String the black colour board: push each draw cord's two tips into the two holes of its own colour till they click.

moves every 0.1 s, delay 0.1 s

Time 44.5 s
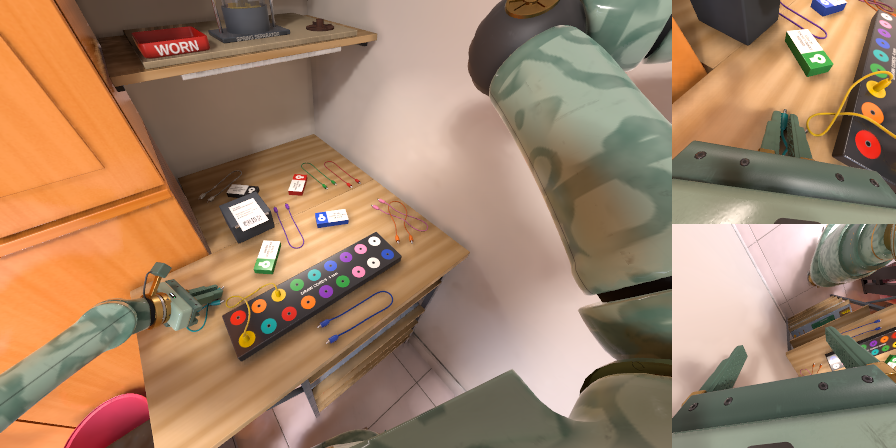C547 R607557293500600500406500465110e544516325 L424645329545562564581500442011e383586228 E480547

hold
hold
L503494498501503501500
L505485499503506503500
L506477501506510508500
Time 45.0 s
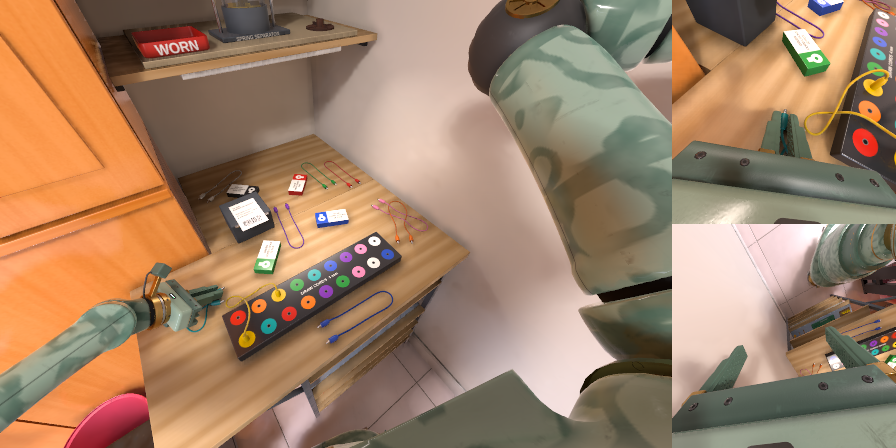C547 R607557293500600500406500465110e544516325 L425642329547562563579503439011e383585227 E480547

L508477501507514512500
L511478501508518516500
L513478502509520519500
L516480503509521521500
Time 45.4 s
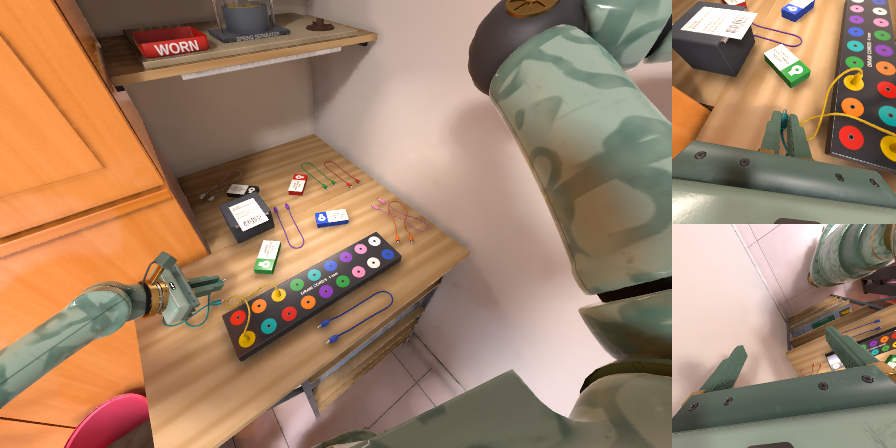C547 R607557293500600500406500465110e544516325 L430633330547565559559527424011e380580230 E480547

L519482503509521521500
L521484503509522521500
L523487503509522521500
L524489503509521521500
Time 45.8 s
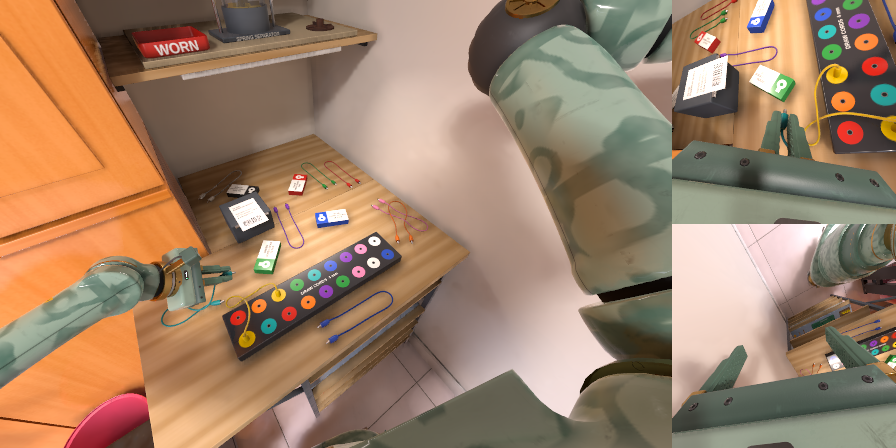C547 R607557293500600500406500465110e544516325 L438626331543572554520551416011e381577237 E480547

L526490503509521522500
L526492503508520522500
L527495503508519522500
L527496504508519523500
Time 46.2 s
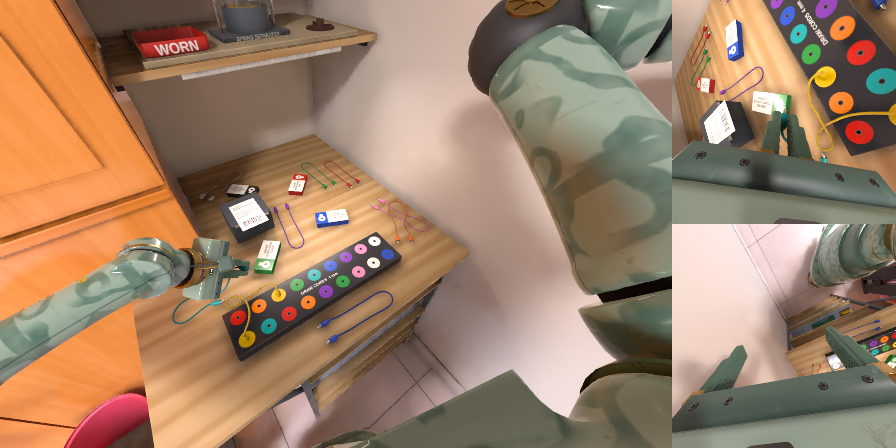C547 R607557293500600500406500465110e544516325 L449623333534579552477560424011e386576247 E480547

L528497504509519523500
L529498503509519524500e520495528
L528500503508518524500
L529500503508518525500
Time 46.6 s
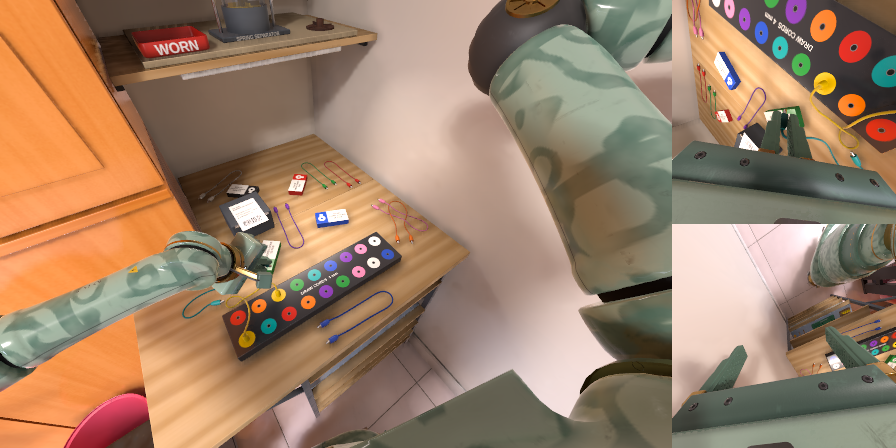C547 R607556293500600500406500465110e544516325 L461623334520582554438553443011e394574259 E480547

L530500504508517525500
L530502504507515526500
L530503503507514526500
L529504503506513526500e541496524
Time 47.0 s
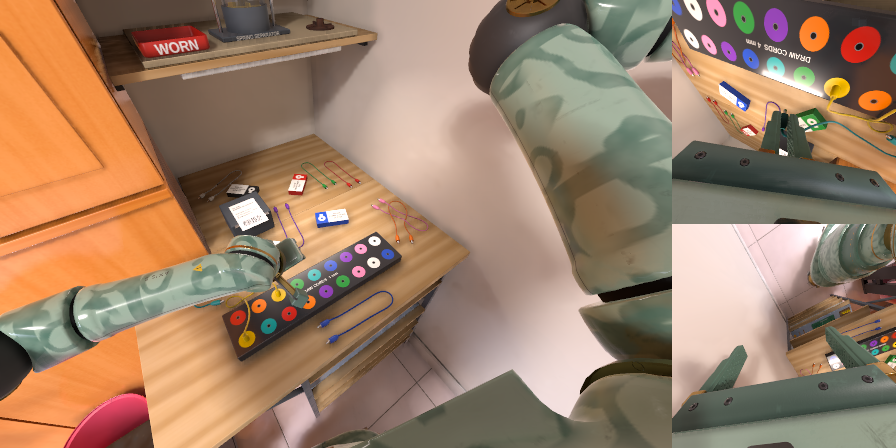C547 R607556293500600500406500465110e544516325 L474624336502580560411528465011e409573270 E480547

L527507503504511524500e542497520
L523512502501506518500e540501514
L519517501499502512500
L512518500497500506500
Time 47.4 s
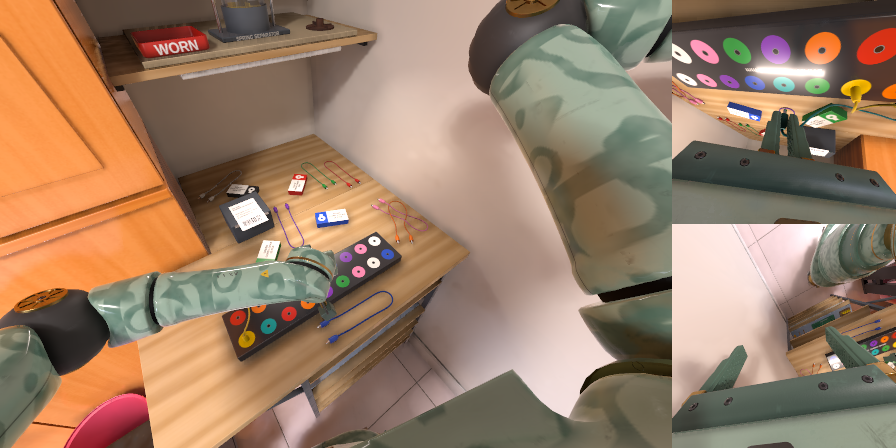C547 R607557293500600500406500465110e544516325 L484629338486577562403503475011e425574276 E480547

L504515500497499502500
L500508499498499500500
hold
hold
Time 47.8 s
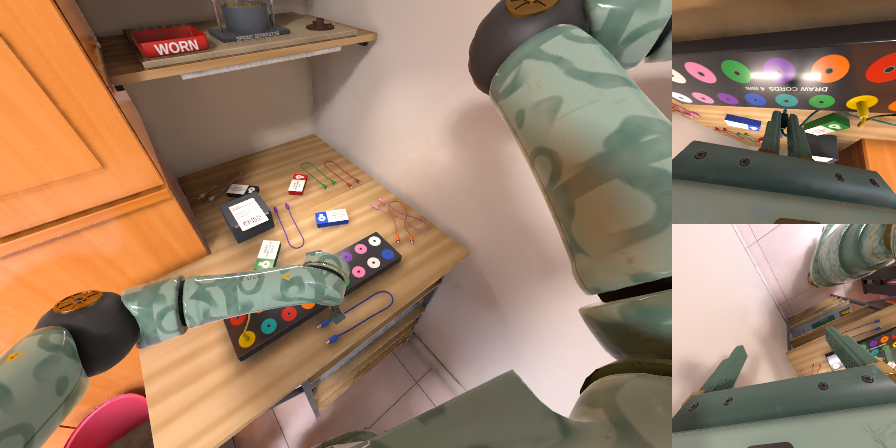C547 R607557293500600500406500465110e544516325 L485633337484579560404500474011e429575276 E480547

L500500500
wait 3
L500504500498500500500
L500508500497500500500
L500508500
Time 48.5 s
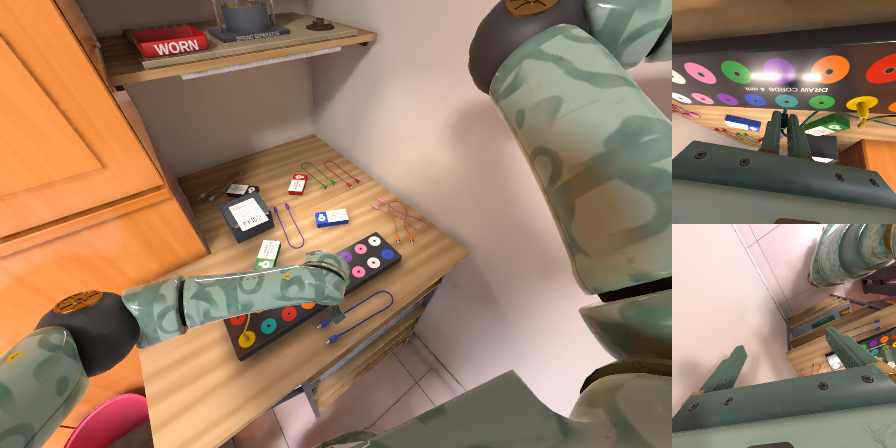C547 R607557293500600500406500465110e544516325 L485634338484580558404500474011e429576276 E480547

L500505500
L500504499
L500504499499500500500
L499505499
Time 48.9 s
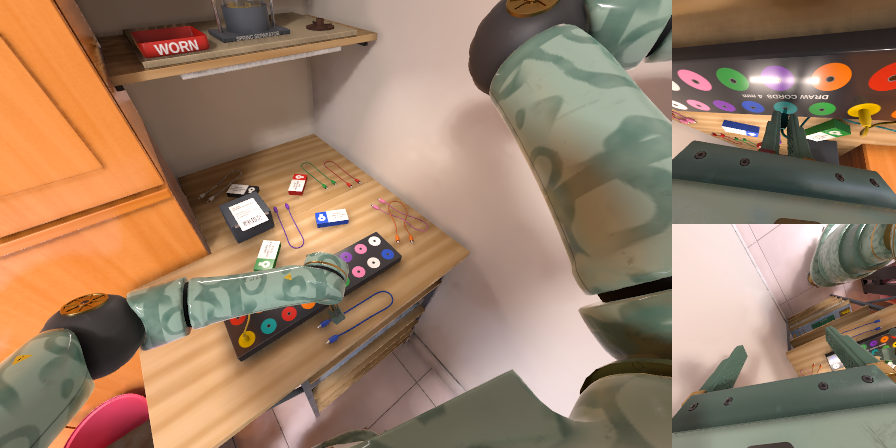C547 R607557293500600500406500465110e544516325 L485637338484580558404499474011e430576276 E480547

L499507499
L498509499498500500500
L498510499
L498511499498499500500
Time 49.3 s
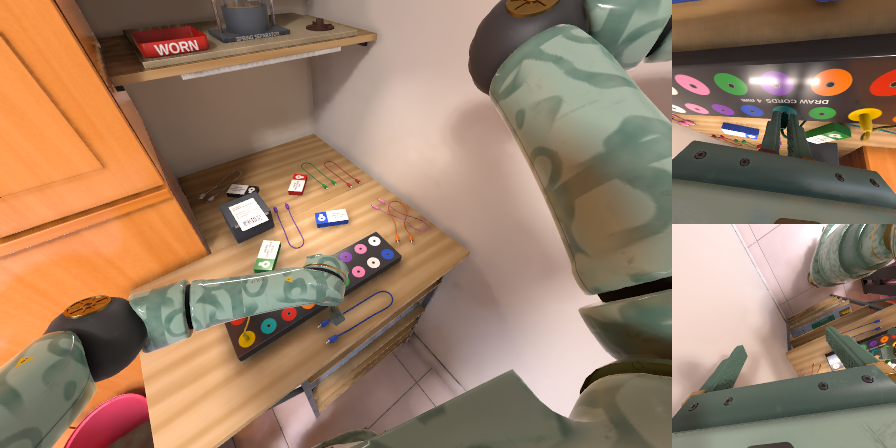C547 R607557293500600500406500465110e544516325 L485638338484581557403499474011e430577276 E480547

L498509499
hold
hold
L499506499498500500500
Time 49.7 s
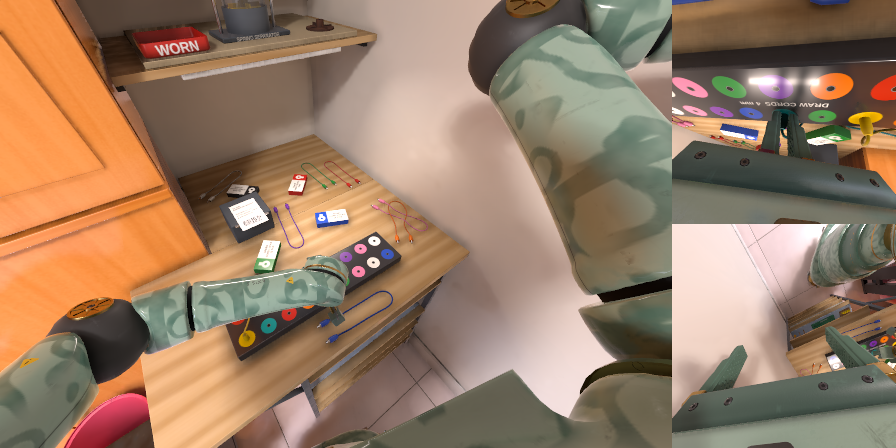C547 R607557293500600501406500465110e544516325 L484639338484580557404499473011e431578276 E480547

L499503499499500500500
L500500499e500497502
L500498499500500500500
hold
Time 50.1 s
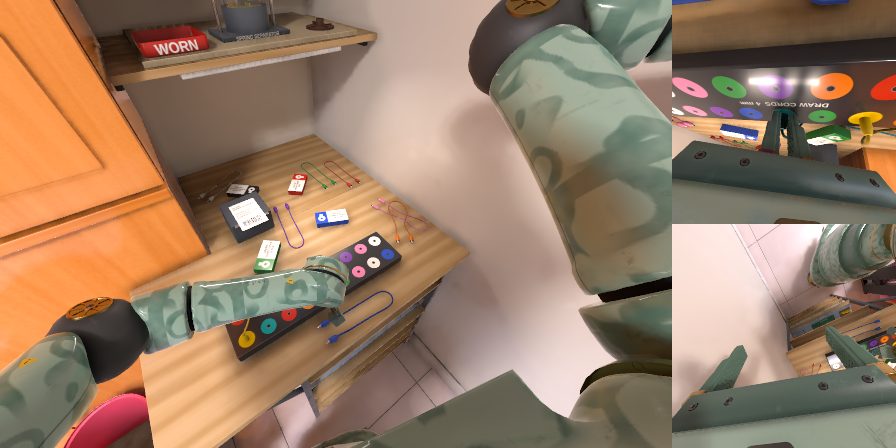C547 R607557293500600500406500465110e544516324 L485639338484580557404499473011e430577276 E480547

hold
hold
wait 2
L500498499501500500511
hold
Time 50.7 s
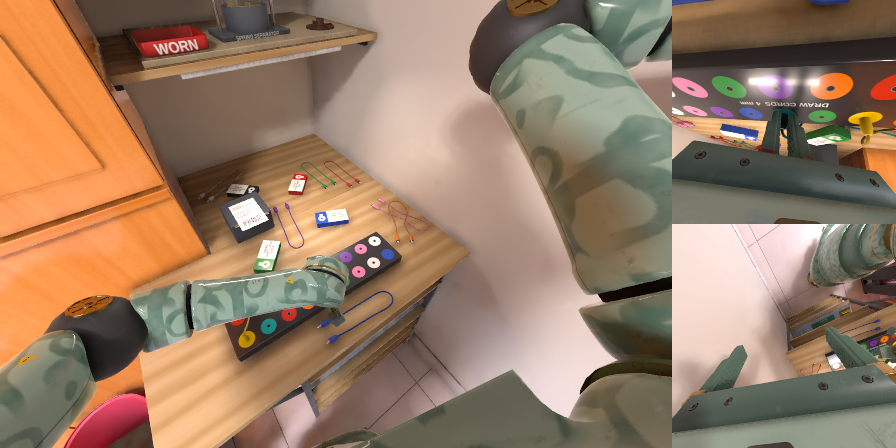C547 R607556293500600500406500465110e544516324 L485639338484580557404499473011e430577275 E480547

hold
L500499500
L501495497499499500504
L502485491497497500500
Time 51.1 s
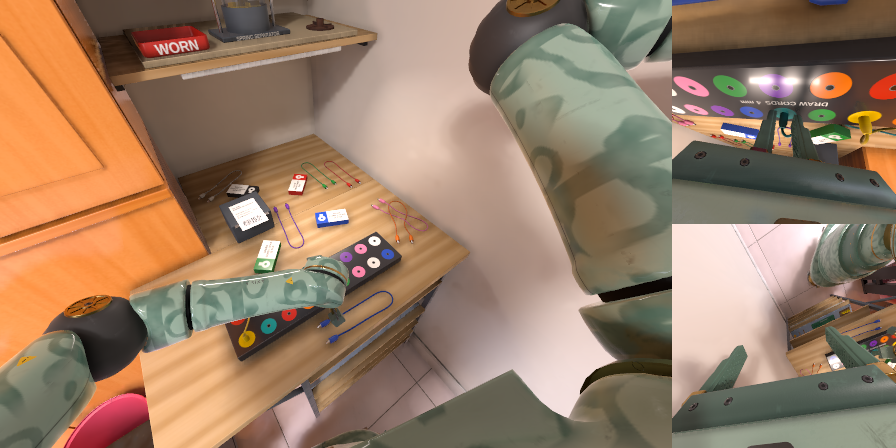C547 R607556293500600500406500465110e544516325 L485638338484580558404499473026e430577276 E480547

L500479487494494498500
L496477488490489496500
L489479491486485495500e497487506
L482480493483481493500
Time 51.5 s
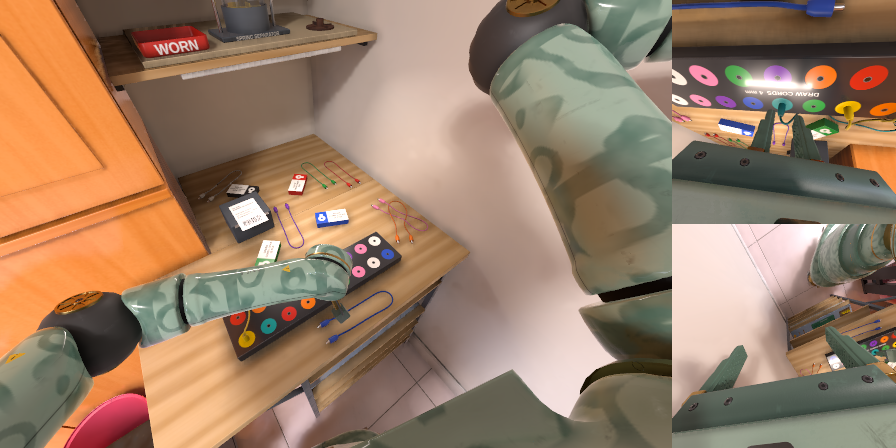C547 R607556293500600500406500465110e544516325 L484630333481586547407500463026e429573277 E480547

L475483495482479491500
L470488495481478488500
L467493494482478487500
L466495493484477486500
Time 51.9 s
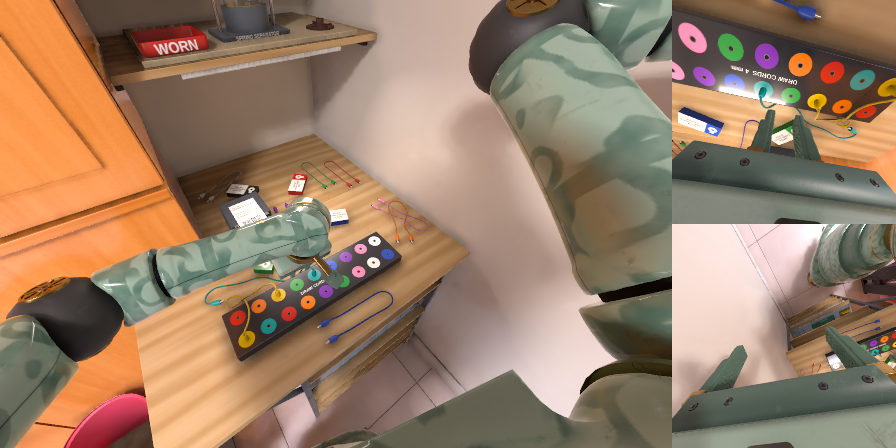C547 R607556293500600500406500465110e544516325 L474624330486597518422500437026e422569277 E480547

L466497493485478485500
L466498493486478483500
L466499493487478482500
L466500494489478482500
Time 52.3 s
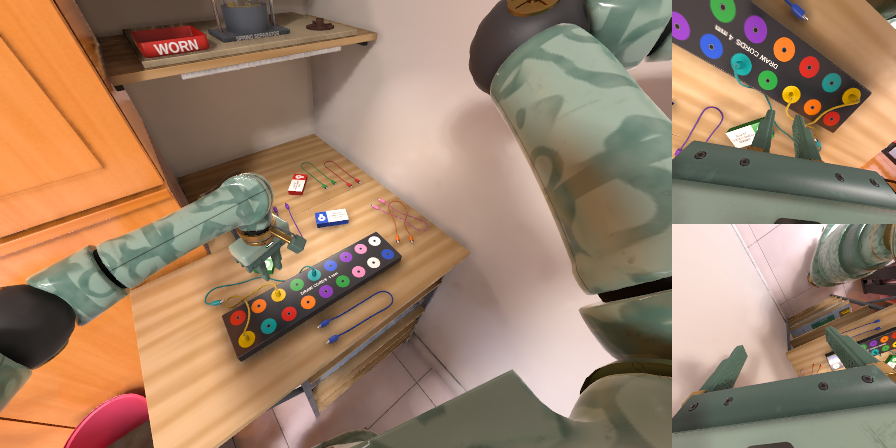C547 R607556293500600500406500465110e544516325 L459622328508600495447500415026e409569272 E480547

L467501493491479481500
L467502493493478480500
L467503493494478479500
L467504492495478479500
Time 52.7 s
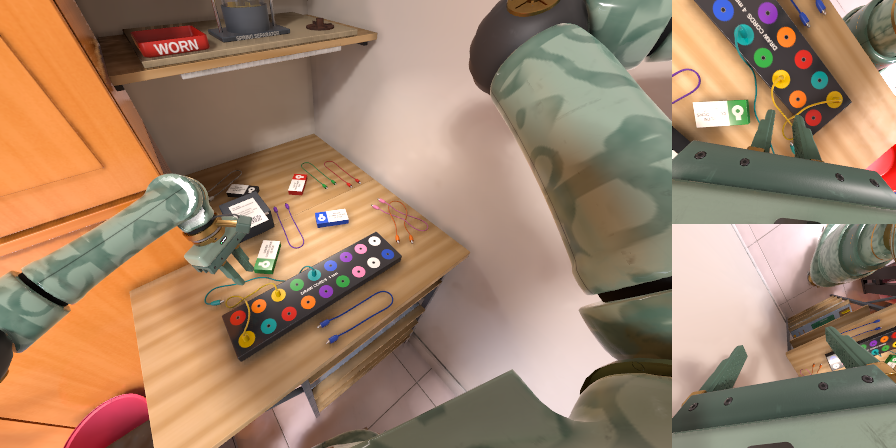C547 R607556293500600500406500465110e544516325 L445623325538592491476500403026e396573261 E480547

L468507493498479479500
L469510493500479480500
L473513493500481481500
L478515494501483483500
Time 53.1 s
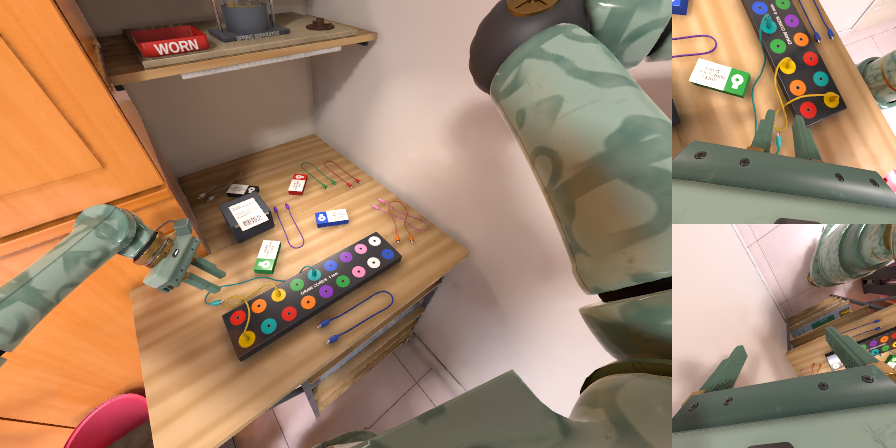C547 R607556293500600500406500465110e544516325 L432626322565576505507500400026e388580246 E480547

L485519496502487487500
L491522498502492492500
L497521499501496496500
L500519499
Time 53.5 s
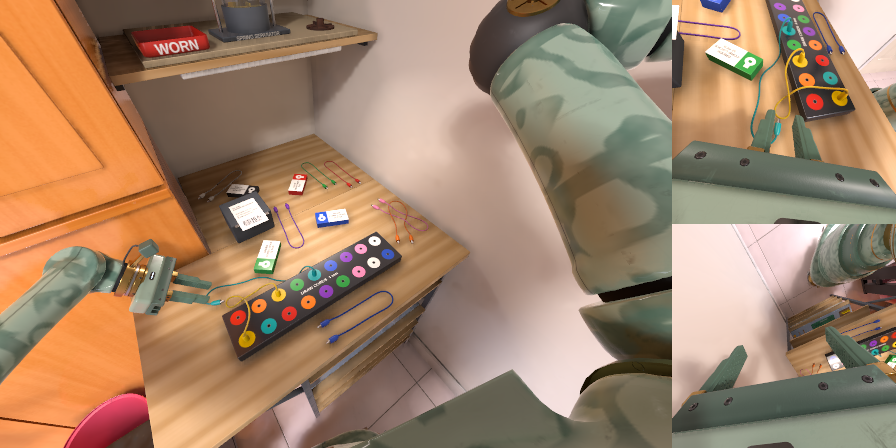C547 R607556293500600500406500465110e544516325 L426634321575563518523500403026e389586240 E480547

L500512499
L500505499
hold
L501500500
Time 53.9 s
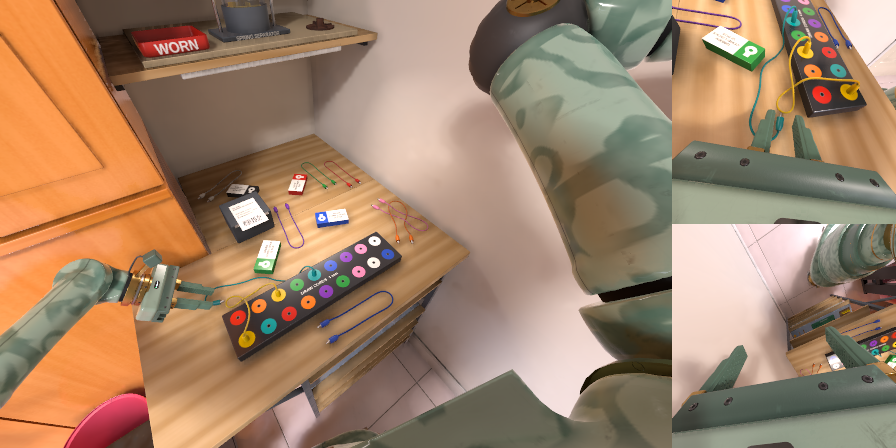C547 R607556293500600500406500465110e544516325 L426639321575563519524500403026e390587240 E480547

hold
hold
hold
L501505501
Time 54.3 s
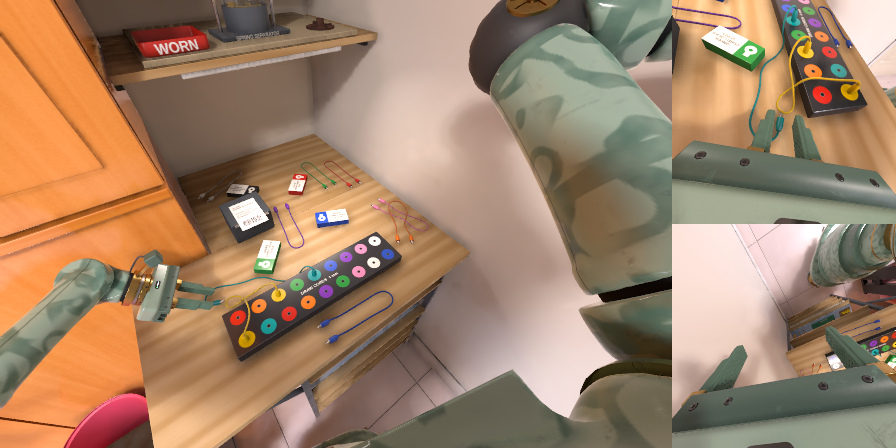C547 R607556293500600500406500465110e544516325 L426639321575563519524500403026e390587240 E480547

L501511502500501500500
L501513502
L501511501
L500509499
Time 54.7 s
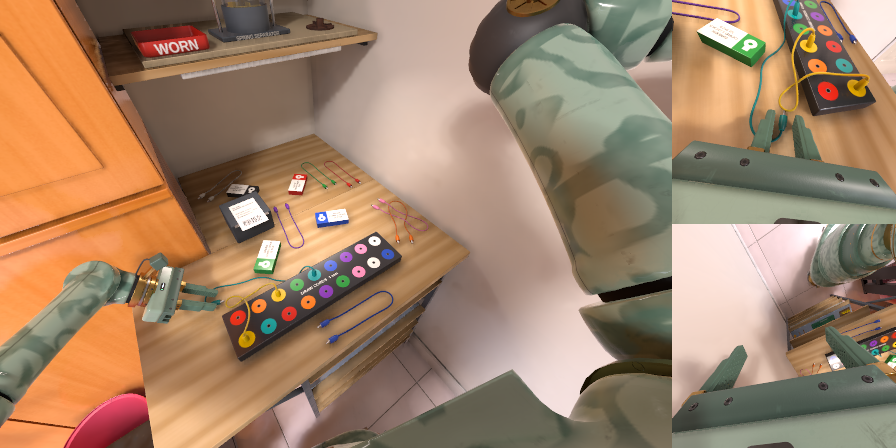C547 R607556293500600500406500465110e544516324 L426643322576563518523500403026e393588242 E480547

L500506499
L500503499
hold
hold
L500503499499500500475
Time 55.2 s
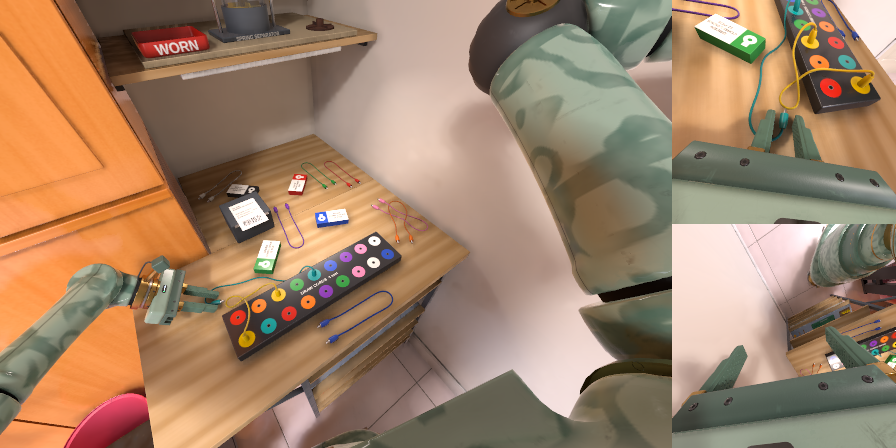C547 R607557293500600500406500465110e544516325 L426644322576563518523501403025e393589243 E480547

hold
hold
hold
hold
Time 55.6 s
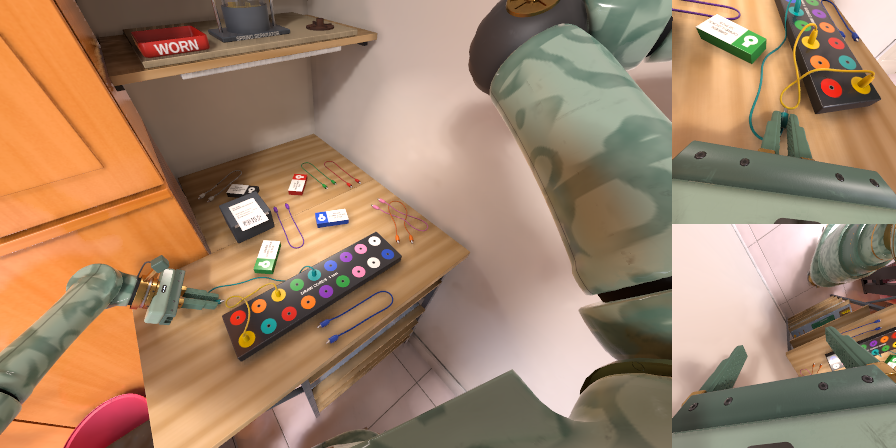C547 R607556293500600500406500465110e544516325 L426644322576562518523500403011e393589243 E480547

hold
L503495498502503502500
L504488497504507503500
L505481498505512507500
L505480497505515512500
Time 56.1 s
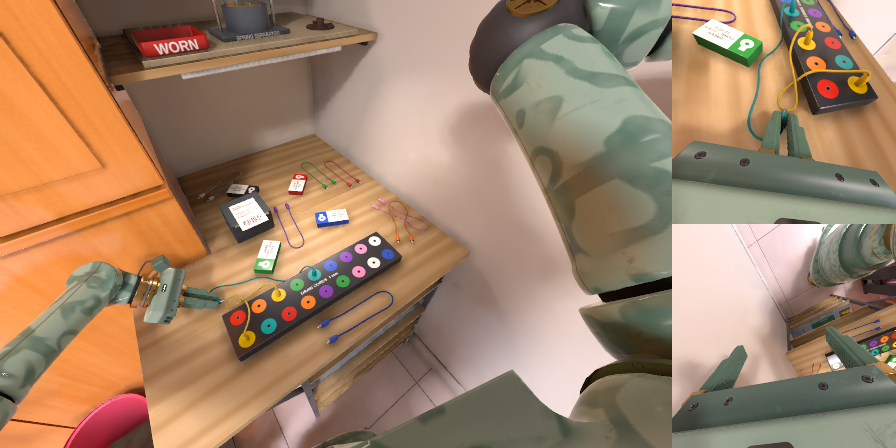C547 R607556293500600500406500465110e544516325 L427641321575564516517505402011e392587242 E480547

L506480497506518516500
L507481497507519519500
L508481497508520520500
L509482496509519521500
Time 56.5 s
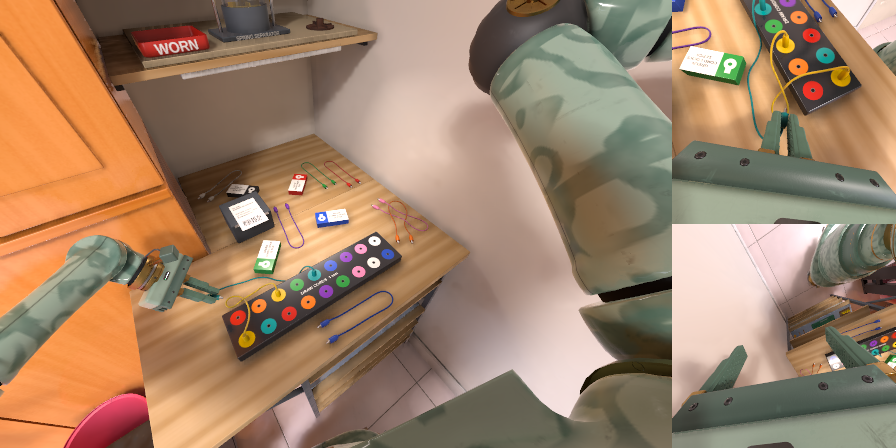C547 R607556293500600500406500465110e544516325 L430633320559580505489515402011e389581246 E480547

L510483495510519521500e498491507
L512484494510518521500
L514487493511517521500
L515488493512517521500
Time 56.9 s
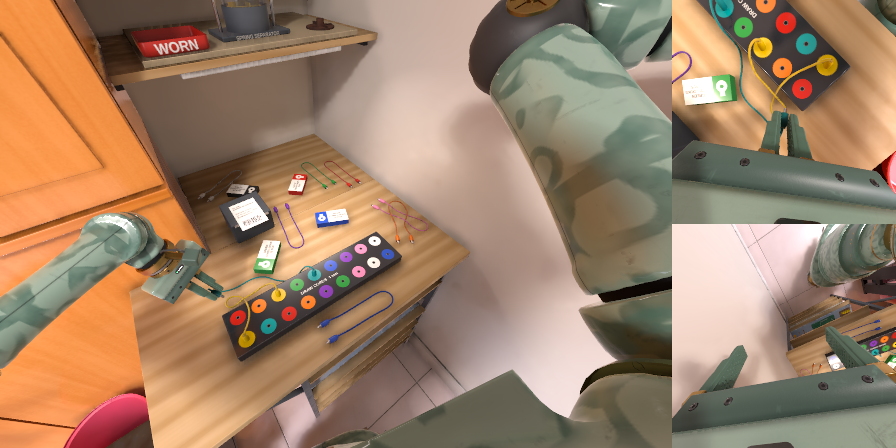C547 R607556293500600500406500465110e544516325 L435627318532595505457519412011e388577249 E480547

L517489492513516521500
L519491491514515521500
L522494489515514521500
L524496488516513521500
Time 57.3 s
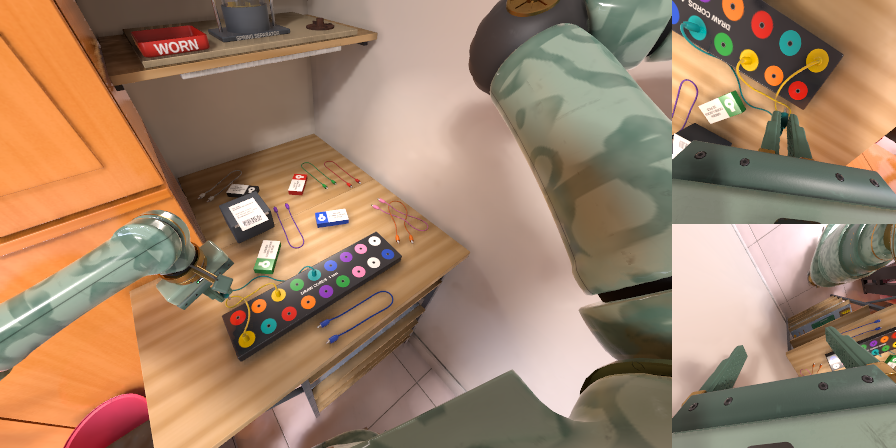C547 R607556293500600500406500465110e544516325 L442623314504598520433517428011e390576252 E480547

L527499486517511521500
L529501485518509520500
L530504485517505518500
L528508486515502516500
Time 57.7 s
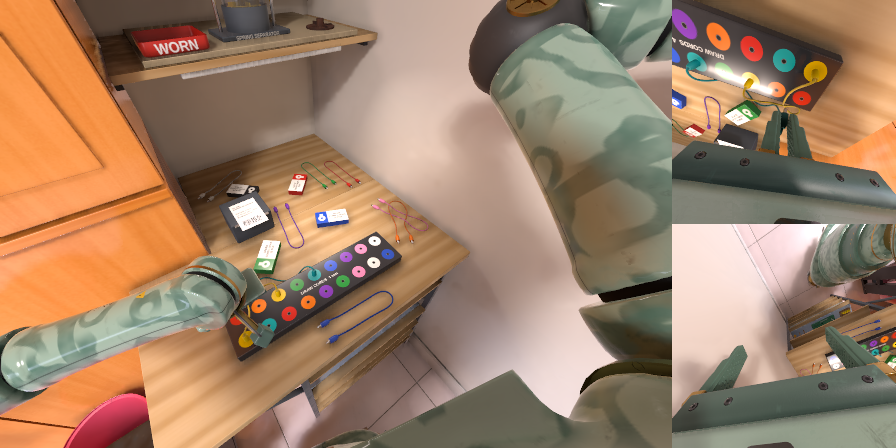C547 R607556293500600500406500465110e544516325 L454623308479587545419510443011e399581258 E480547

L522513490509500512500
L515518493503499509500
L508518496499498505500
L502515498498498502500
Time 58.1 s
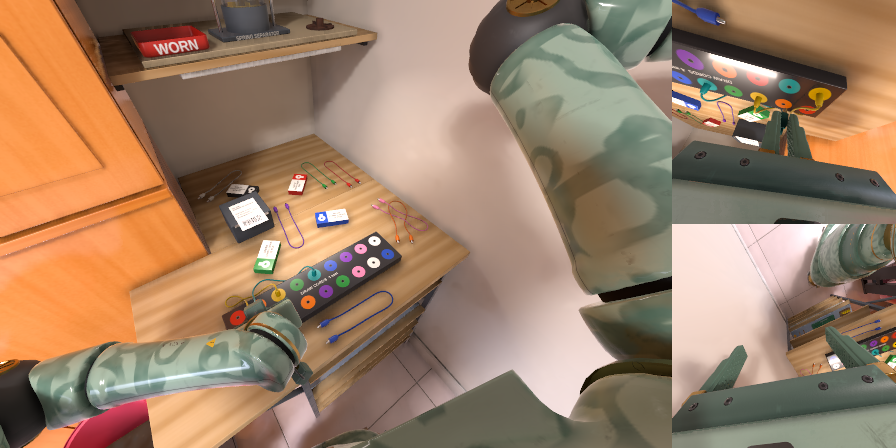C547 R607556293500600500406500465110e544516325 L462629305466577553418502443011e411588260 E480547

L500509499498499501500
hold
hold
hold
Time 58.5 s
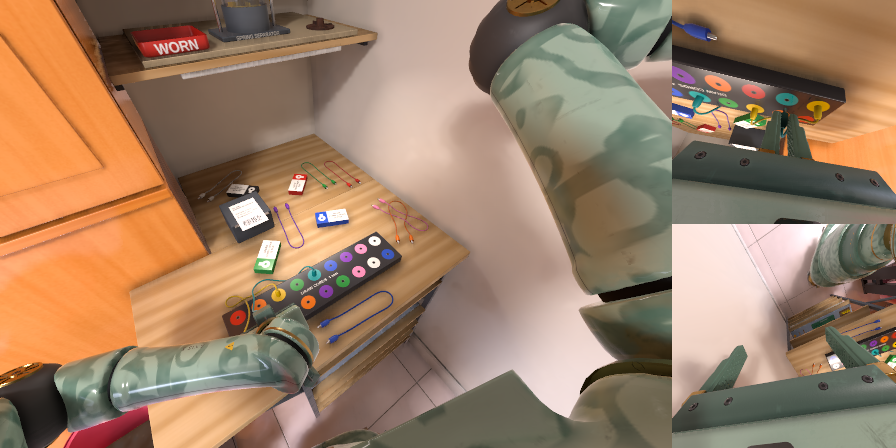C547 R607556293500600500406500465110e544516325 L462632305464578551418500442011e412589260 E480547

hold
L499505500
L499510501
L499510501
L500506500e501506494
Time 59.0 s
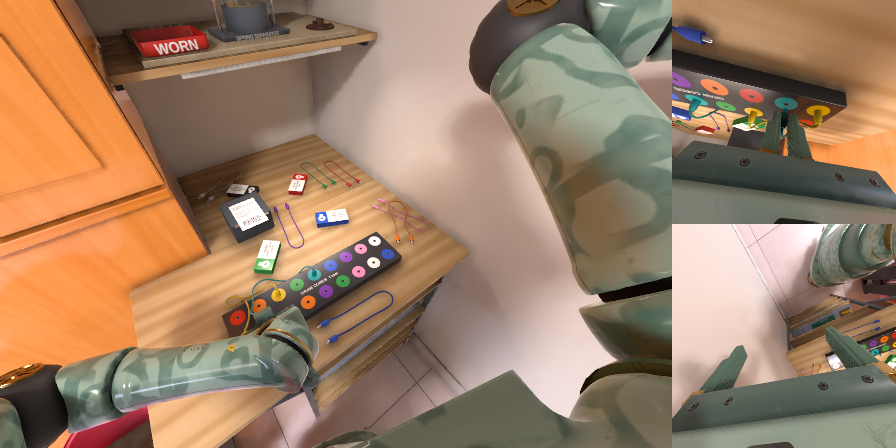C547 R607556293500600500406500465110e544516325 L462635305464578551419500442011e412589260 E480547

L500504499e502509491
L500503499e501508492
L500505499
L499507499499500500500
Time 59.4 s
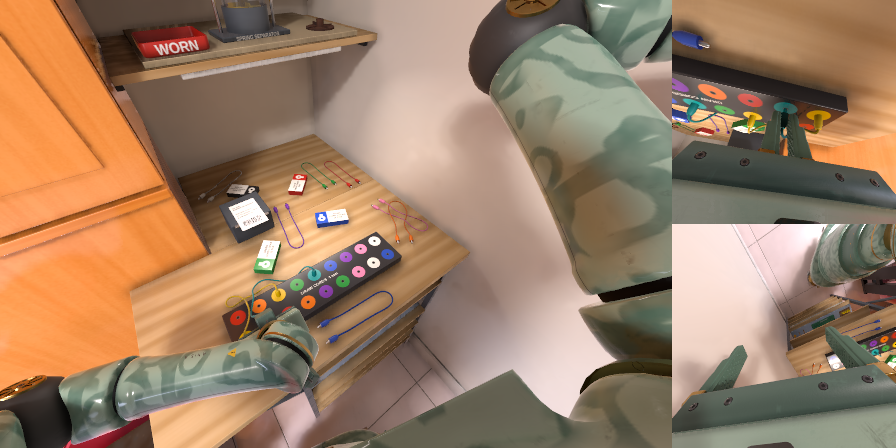C547 R607557293500600500406500465110e544516325 L462637305464577552419500442011e412592257 E480547

L499508499
L498509499498500499500
L498511499
L498511498
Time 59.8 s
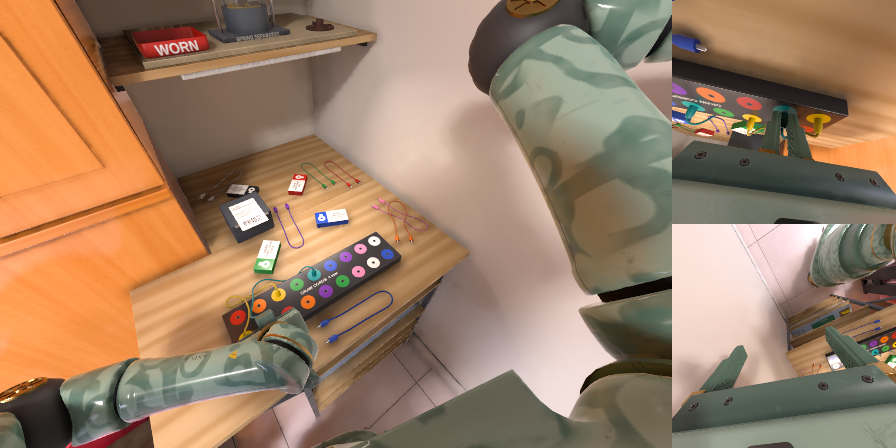C547 R607557293500600500406500465110e544516325 L462639305464578552418501442011e412592257 E480547

L498509499
L499508499
L499505499
L500502499499500500500e501505496
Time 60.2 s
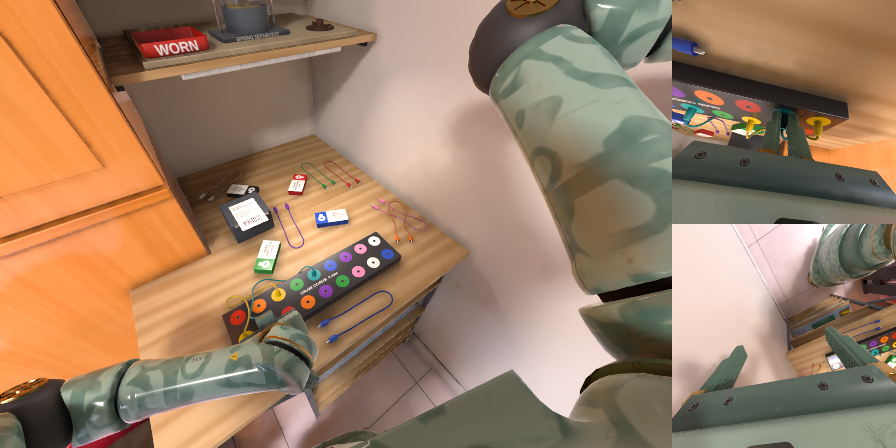C547 R607557293500600500406500465110e544516325 L462639305464577552418500442011e412593257 E480547

L500500499e502507493
L500498499500500500500e502507493
hold
hold
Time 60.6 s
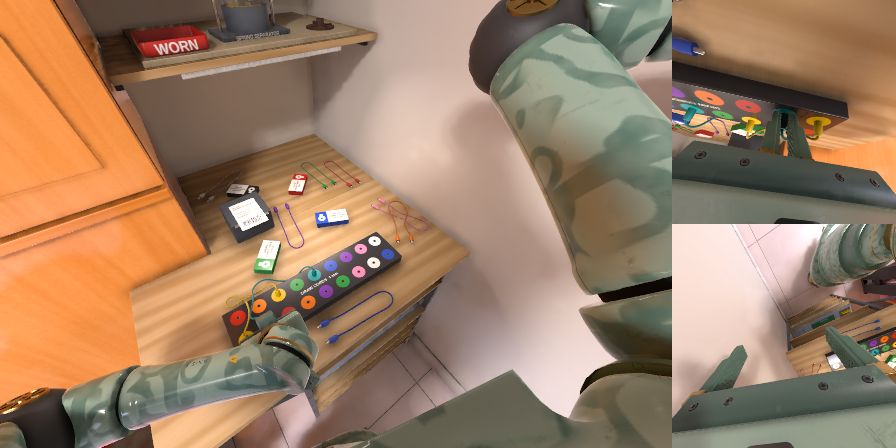C547 R607556293500600500406500465110e544516324 L462639305464578552418500442011e413595254 E480547

hold
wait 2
L501497499500500500511
hold
hold
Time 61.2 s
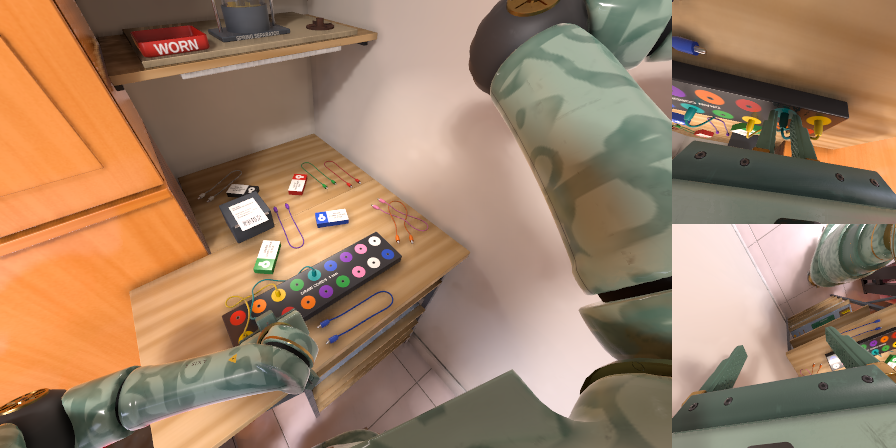C547 R607556293500600500406500465110e544516325 L462638305464578552418500442022e413595254 E480547

hold
L501494496500500500504e503507493
L504481490e508518481
L497469487499502499500e506523471
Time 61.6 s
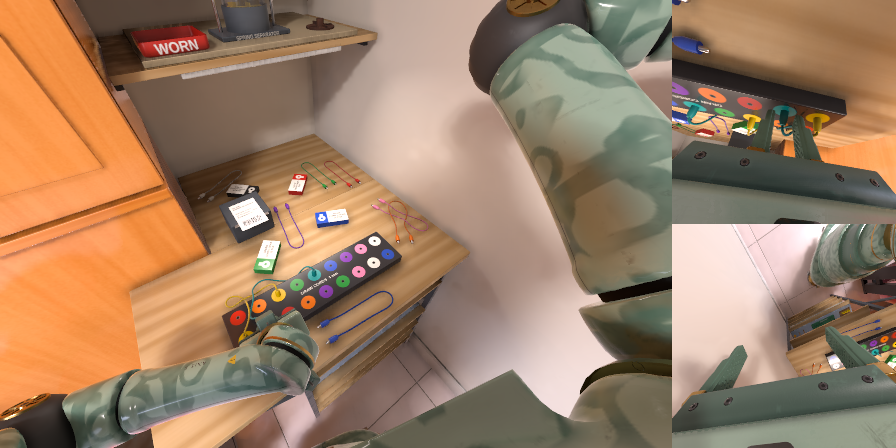C547 R607557293500600500406500465110e544516324 L463635303464578551418500443026e414598250 E480547

L481463490498505499500e495518468
L461465494497506499500e473501476
L446470497496507498500
L439476499496507498500
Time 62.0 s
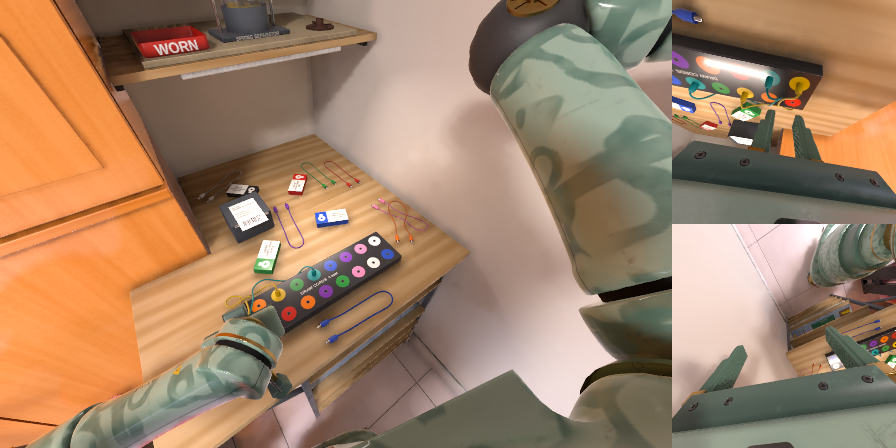C547 R607556293500600500406500465110e544516325 L449621300471581551414501450026e404599240 E480547

L437480499496507499500
L438481499496507499500
L440483499496507498500
L443484499496507498500
